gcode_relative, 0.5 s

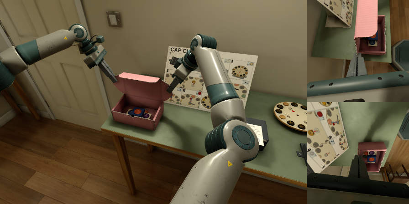R 790 -115 160, 8 46 -88, -99 17 0, 2. L 778 175 160, 12 -45 -88, -97 -24 0, 2. Base. Camera 166 -305 644, 69 31 -65, 37 -93 -4

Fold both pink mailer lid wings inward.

T1 G91 G1 X-26.8 Y16.7 Z-1.1 A0.6 B-0.6 C-36.3 S0.4
T2 G91 G1 X-24.6 Y-18.8 Z-1.1 A-0.6 B-0.9 C36.1 S0.4
